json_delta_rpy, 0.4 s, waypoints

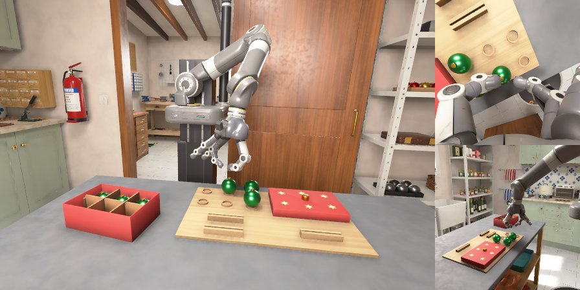R 476 269 106, 19 -14 -97, -43 -90 5, 21, tips 0 -24 158, 30 125 157, 0 21 161, -30 122 160. Camera 1202 390 370, -95 -20 -24, -21 98 3

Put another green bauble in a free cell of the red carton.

{"arm": {"position": {"x": -6.8, "y": 13.9, "z": -10.0}, "rotation": {"roll": 0.5, "pitch": 0.6, "yaw": 0.0}, "thumb": {"thumb_x": 0.0, "thumb_y": 0.1, "thumb_z": 0.0}, "index": {"index_x": 0.0, "index_y": -0.7, "index_z": 0.6}, "middle": {"middle_x": 0.0, "middle_y": 0.5, "middle_z": -0.1}, "ring": {"ring_x": 0.0, "ring_y": 4.3, "ring_z": -4.2}}}
